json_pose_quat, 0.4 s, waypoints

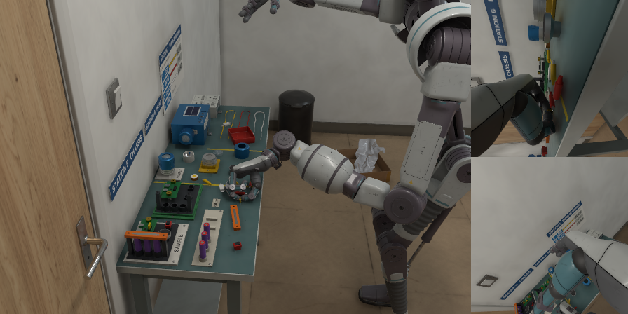R 603 25 1373, 46 73 -51, 70 -65 -30, 119, tips 21 -14 152, 30 130 154, 6 130 155. L 642 279 810, 10 82 -57, -99 0 -17, 0, tips 24 -46 133, 27 -67 135, 9 -54 84. Base. Camera 504 1614 1807, 10 -85 -52, -99 -11 -1
{"right": {"position": [0.603, 0.025, 1.373], "rotation": [0.312, -0.825, -0.278, -0.382], "gripper": 0.119, "thumb": [0.021, -0.014, 0.152], "index": [0.030, 0.130, 0.154], "middle": [0.006, 0.130, 0.155]}, "left": {"position": [0.642, 0.279, 0.810], "rotation": [0.379, -0.653, 0.597, 0.271], "gripper": 0.000, "thumb": [0.024, -0.046, 0.133], "index": [0.027, -0.067, 0.135], "middle": [0.009, -0.054, 0.084]}, "base": [0.000, 0.000, 0.000]}

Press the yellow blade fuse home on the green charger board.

{"left": {"position": [0.642, 0.279, 0.819], "rotation": [0.378, -0.654, 0.598, 0.270], "thumb": [0.025, -0.050, 0.132], "index": [0.028, -0.064, 0.134], "middle": [0.009, -0.055, 0.080]}}
